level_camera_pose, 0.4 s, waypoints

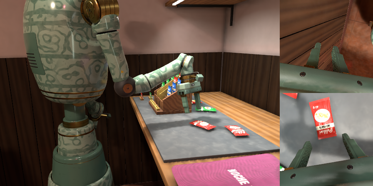R 233 295 958, 16 97 -19, -79 1 -62, 70. L -314 532 1348, -25 80 55, -5 56 -83, 26. Base. Camera 1179, 0 22 98, 100 2 0
R558574489516597481421501438070 L422633587475580555495556417026 B500500500

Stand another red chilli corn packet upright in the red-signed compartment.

R558587490516597481422501438074
